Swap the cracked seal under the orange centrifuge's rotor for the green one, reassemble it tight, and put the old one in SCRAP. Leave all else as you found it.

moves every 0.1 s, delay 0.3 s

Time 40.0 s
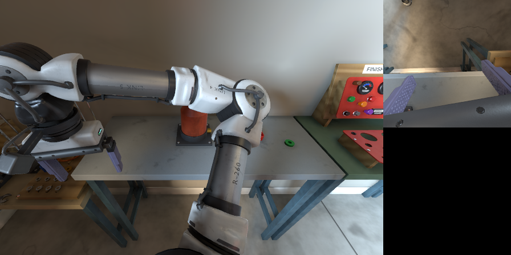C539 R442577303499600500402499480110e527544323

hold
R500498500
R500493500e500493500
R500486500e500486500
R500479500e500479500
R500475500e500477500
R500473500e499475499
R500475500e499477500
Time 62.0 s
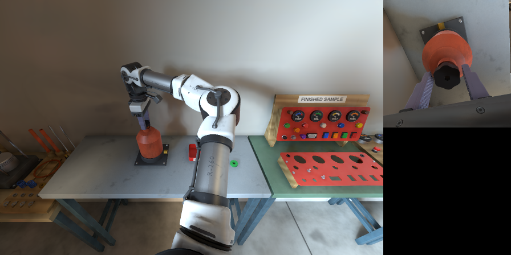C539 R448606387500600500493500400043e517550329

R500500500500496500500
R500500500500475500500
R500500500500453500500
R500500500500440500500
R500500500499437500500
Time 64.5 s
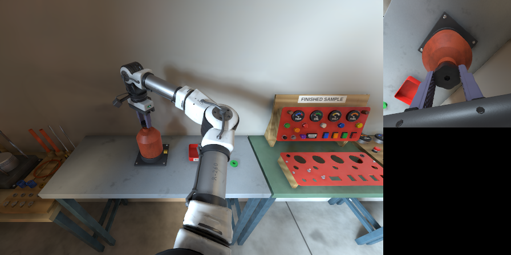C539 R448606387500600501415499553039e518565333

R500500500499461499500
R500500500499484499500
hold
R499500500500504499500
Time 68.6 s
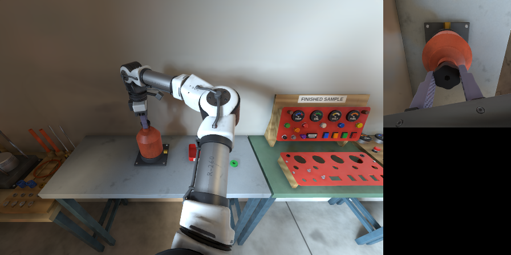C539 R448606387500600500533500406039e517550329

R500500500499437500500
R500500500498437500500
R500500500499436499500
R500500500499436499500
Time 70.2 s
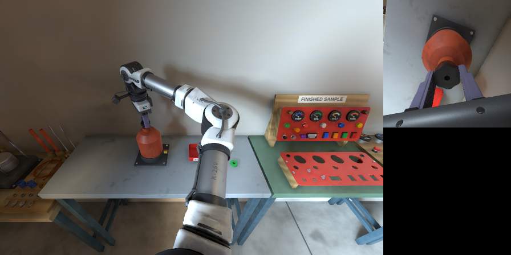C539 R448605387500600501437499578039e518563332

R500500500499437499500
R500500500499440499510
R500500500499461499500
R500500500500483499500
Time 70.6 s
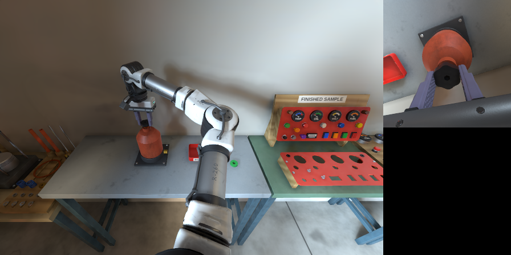C539 R448605387499600501400499502039e518565333

hold
hold
hold
R500500500500504500500
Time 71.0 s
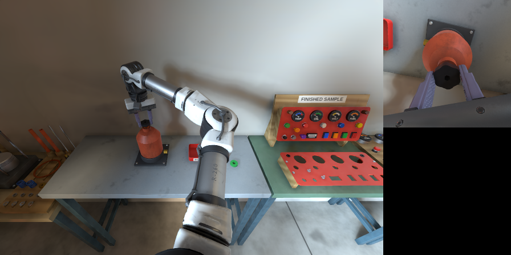C539 R448605387500600500410500457047e518566333

R500500500500524500500
R500500500500547500500e498500501
R500500500500561500500
R500500500501563500500
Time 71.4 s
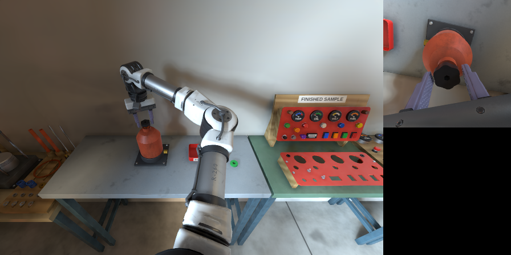C539 R448605387500600500408500461049e518566333

R500500500501563500500
R500500500501563500500
R500500500500563500500
R500500500500563500500
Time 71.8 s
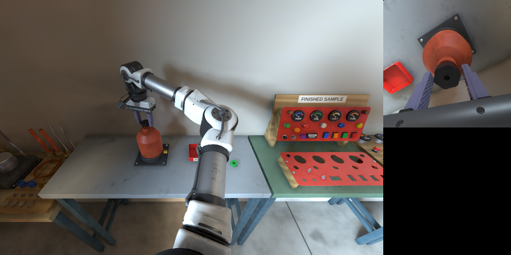C539 R448605387500600500408500540049e518565333

R500500500500563500500
R500500500501564499500
R500500500501564500500
R500500499501563500500
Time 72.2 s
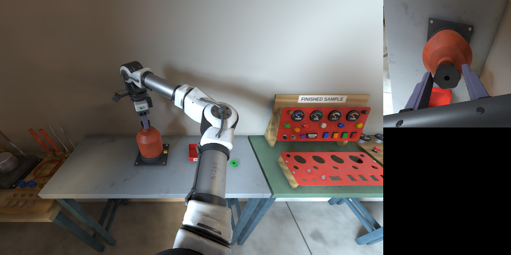C539 R448605387500600500471500596049e518563332

R501500500501563500500
R500499500500563500500
R500500500500563500500
R500500500501563500500
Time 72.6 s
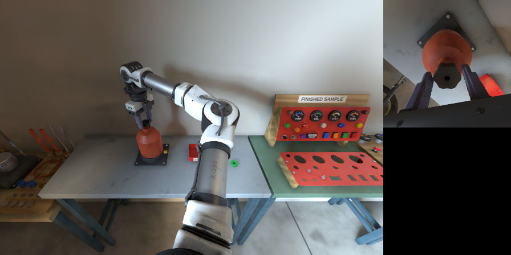C539 R448605387500600500555500584049e518560332

R500500500501564499500
R501500500500564500500
R500500500500563500500e499494498
R500500500501563500500
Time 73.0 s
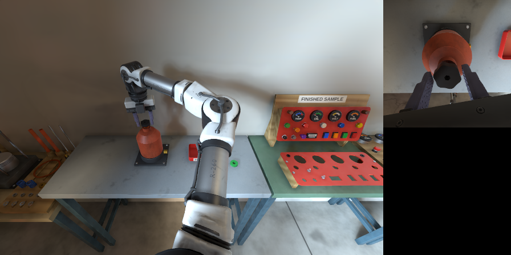C539 R448605387500600500599500512049e518557331

R500500500501563499500
R500499500501563499500
R500500500500563500500
R500500500500559500479
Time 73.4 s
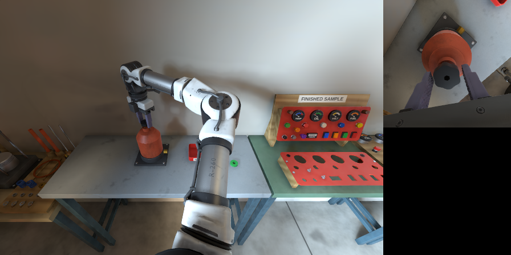C539 R448605387500600500573500431049e518554330

R500500500500539500500
R500500500501517500500
R500500500
R500500500500500500500
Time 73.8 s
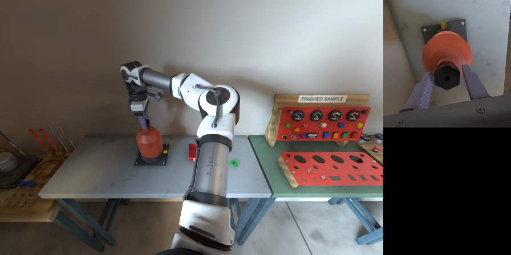C539 R448605387500600500498500400049e517549328

hold
R500500500500496500500
R500500500500476500500
R500500500499454500500
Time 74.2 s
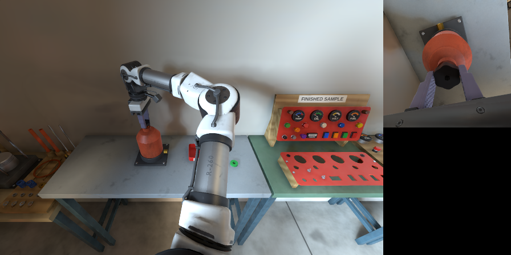C539 R448605387500600500492500400039e516548328

R500500500499440500500
R500500500499438500500
R500500500499438500500
R500500500499438500500
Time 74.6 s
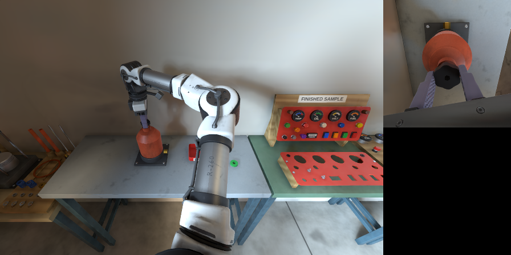C539 R448605387500600500532500405039e517550329

R500500500498437500500
R500500499498437500500
R500500499499437500500
R500500499499438500500
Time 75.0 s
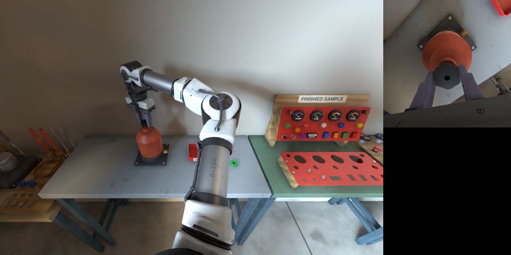C539 R448605387500600501593501462039e518554330

R500500500499438499500
R500500500499437500500
R500500500499437500500
R500500500500437500500
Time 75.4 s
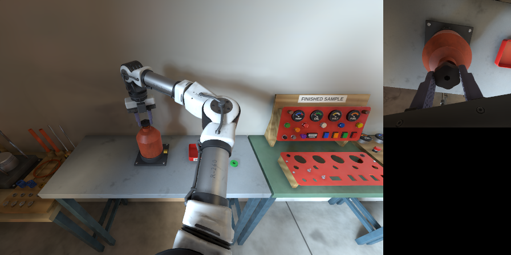C539 R448605387500600500589500546039e518558331

R500500500499438500500
R500500500499438500500
R500500500499438500500
R500500500499437500500
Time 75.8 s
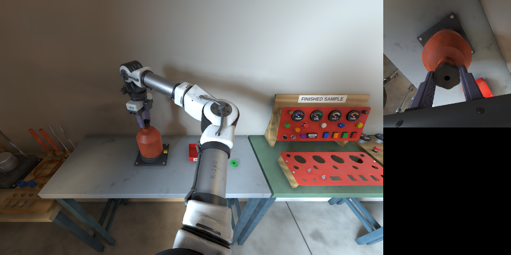C539 R448605387500600500523500597039e518560332

R500500500498437500500
R500500500498437500500
R500500500498438500500
R500500500499438499500
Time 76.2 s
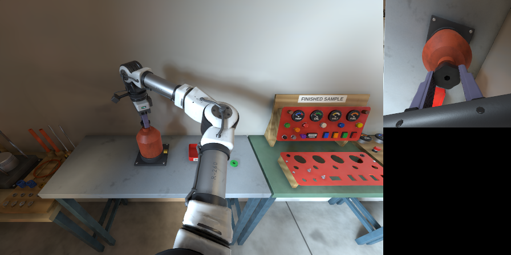C539 R448605387500600501441499581039e518563332

R500500500499438499500
R500499500499441499500
R500498500499461499500
R499496500
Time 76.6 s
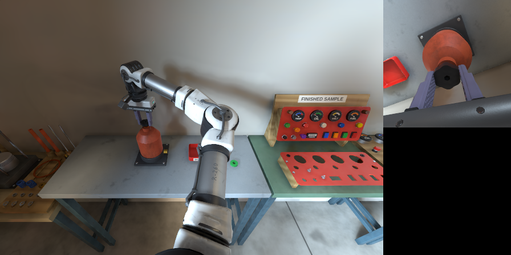C539 R448605387500600501400500508039e518565333

R499497500500497500500
hold
R500500500
hold
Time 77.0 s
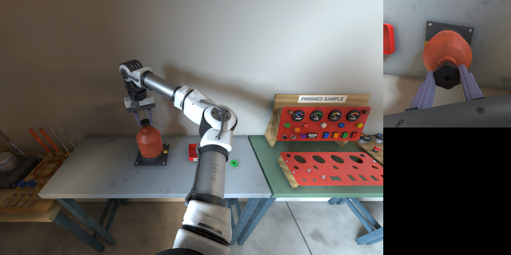C539 R448604387500600500407500464039e517565333

hold
R500493500
R499486499e498484497
R495481497500503500500e495480497
R488482495500506500500
R475491489500513500500
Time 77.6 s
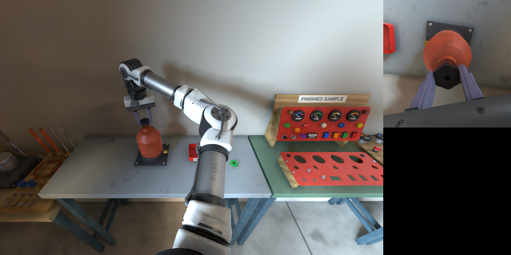C539 R448602387500600500407500464039e517565333

R464502484500520500500
R456514479501524500500
R454520478501525500500
R454526478500524500500
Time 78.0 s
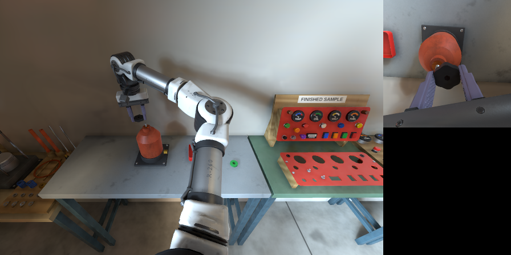C539 R441597384500600500403500475039e513559332

R454528479500523500500
R455530480500521500500
R456531480501520501500
R458534480500520501500
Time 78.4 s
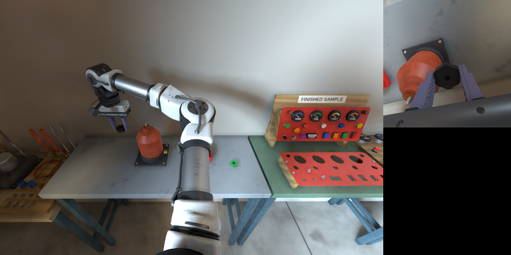C539 R423606375501600500400501509039e503561334

R459535480500520501500
R460536481500521500500
R461538482501521500500
R463540483501520500500
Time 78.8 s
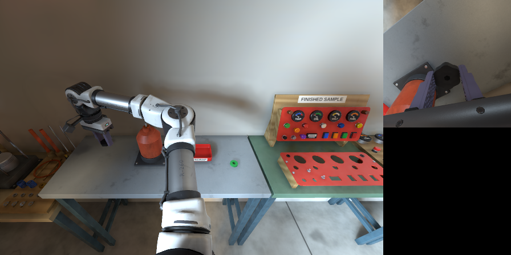C539 R405619367500600500407500537039e491566335

R465543484501519501500
R470545486500517501500
R476546488500514501500
R485541493500508500500
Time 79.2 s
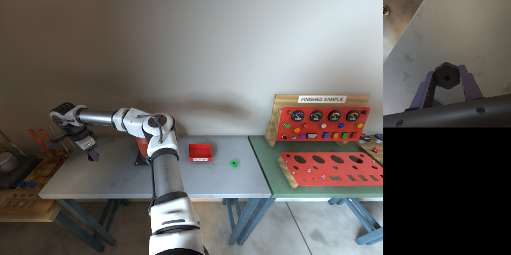C539 R390634360501600500421501561039e478573335

R493533497501504500500
R498522499
R500513499
hold
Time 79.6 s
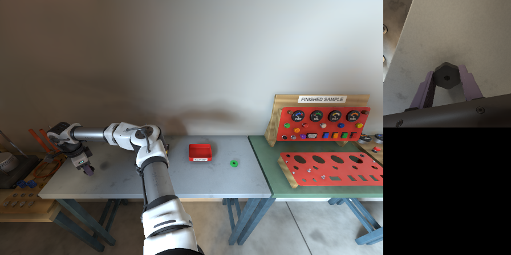C539 R381652356501600500432501574039e468582332

R500502501
hold
hold
hold
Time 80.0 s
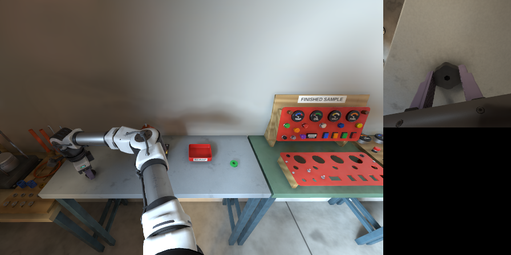C538 R381656356500600500433500574039e467585332

R500500500
hold
hold
hold
R500500501500500500513
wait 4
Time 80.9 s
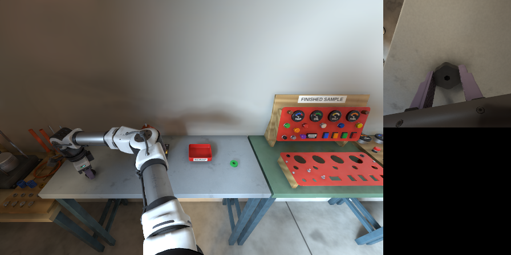C539 R381656356500600500433500574039e467585332

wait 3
R500494500
R501485500
R506469502499503501500
R512457505499506501500
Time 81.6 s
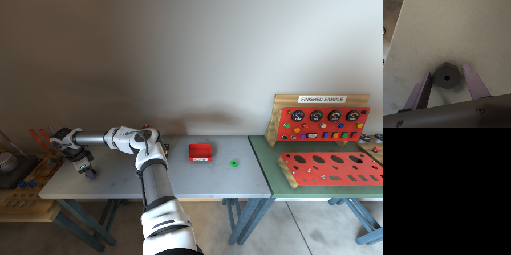C539 R381656356500600500433500574052e467585332

R520451509498512503500
R528452512497517504500
R534455515496521505500
R537458516497523505500
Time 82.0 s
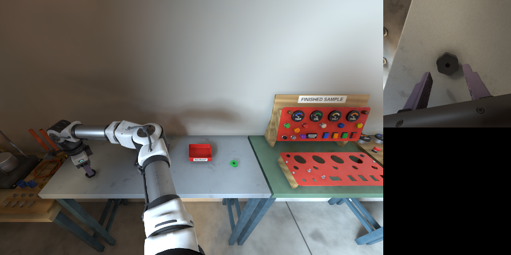C539 R383645357499600500436500577052e470579333

R540461517497523505500
R541463518498523505500
R542464520498523506500
R543466520499523506500
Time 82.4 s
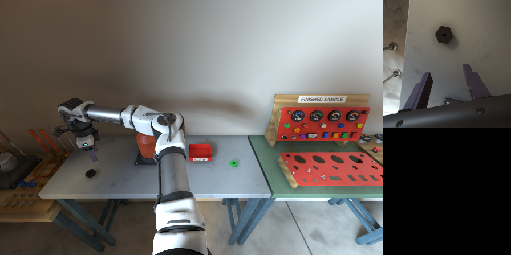C539 R396627362492600497458500591052e486571336

R545468521499523506500
R546470521500523506500
R547472523500525506500
R548475524501526507500
